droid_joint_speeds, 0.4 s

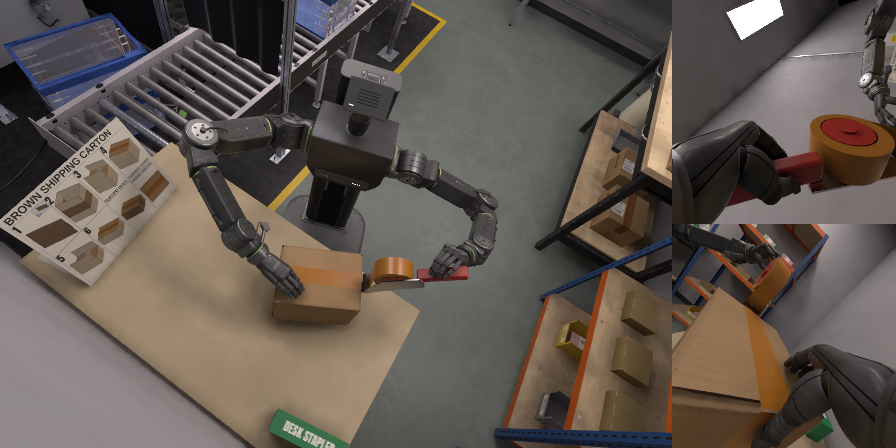R joints 118 47 -119 99 151 -28 -52, 548 -75 958, 15 37 -92, 33 86 40, 81, tips 12 -11 103, 18 90 104, 3 90 105, -11 90 102, -23 86 86. L joints 167 109 -147 120 164 -26 -99, 468 294 1100, 83 -50 -25, 5 50 -86, 16, tips 11 -21 105, 14 -49 104, 3 -50 105, -10 -50 100, -24 -50 91. Torso joints 573. Base. Camera 899 -40 1972, -50 5 -87, -21 96 18

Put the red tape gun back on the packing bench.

[0.01, 0.00, 0.00, 0.00, 0.01, 0.00, 0.00, 0.01, 0.000, 0.000, 0.000, 0.000, 0.000, 0.000, -0.002, -0.003, 0.000, 0.000, 0.000, 0.000, 0.000, 0.000, 0.000, 0.00, -0.03, 0.01, 0.02, 0.00, 0.04, 0.03, 0.98, 0.000, 0.000, 0.000, 0.000, 0.000, 0.000, 0.000, 0.000, 0.000, 0.000, 0.000, 0.000, -0.002, -0.003, 0.001, -0.001, 0.000, 0.000, 0.000]
